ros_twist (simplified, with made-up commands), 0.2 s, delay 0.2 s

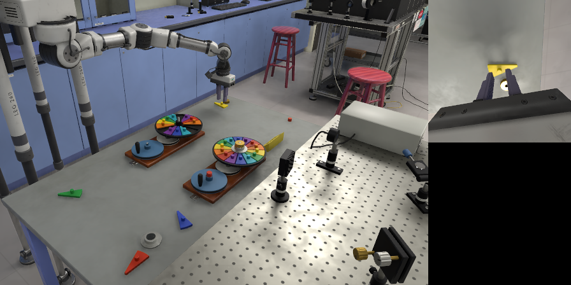R 595 559 43, 0 0 -100, -98 19 0, 26. Base. Camera 1212 -791 693, -37 77 -52, 89 45 2

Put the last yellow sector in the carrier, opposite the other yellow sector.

twist: {linear: {x: -0.002, y: 0.003, z: -0.028}, angular: {x: 0.00, y: 0.00, z: 0.00}}
gripper: {position: 0.026}
cmd_vel: {linear: {x: 0.000, y: 0.000}, angular: {z: 0.00}}
